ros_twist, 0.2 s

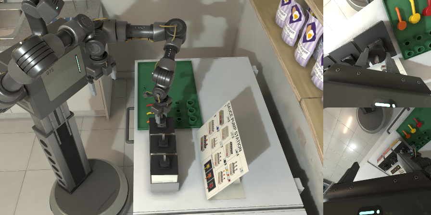R 313 48 542, 0 0 -100, 0 100 0, 110. L 453 261 219, 0 0 -100, 6 100 0, 45. Base. Camera 1050 -587 1434, -39 55 -74, 82 58 0

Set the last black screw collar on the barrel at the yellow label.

right_twist: {linear: {x: 0.000, y: 0.000, z: 0.000}, angular: {x: 0.00, y: 0.00, z: 0.00}}
right_gripper: {position: 0.110}
left_twist: {linear: {x: 0.004, y: 0.002, z: -0.036}, angular: {x: -0.02, y: -0.01, z: -0.31}}
left_gripper: {position: 0.039}
cmd_vel: {linear: {x: 0.000, y: 0.000}, angular: {z: 0.00}}
